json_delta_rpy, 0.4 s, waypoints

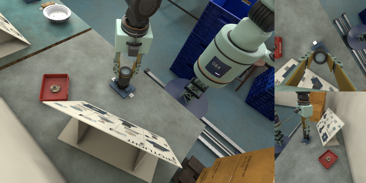R 706 -310 131, 0 0 -100, -75 66 0, 57. Base. Camera 1058 -59 678, -49 -23 -84, -66 73 19

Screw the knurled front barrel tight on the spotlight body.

{"arm": {"position": {"x": -1.0, "y": 0.2, "z": 0.0}, "rotation": {"roll": 0.0, "pitch": 0.0, "yaw": -39.1}, "grip": 0.27}, "base": {"forward": 0.0, "left": 0.2, "turn_left": 0.0}}
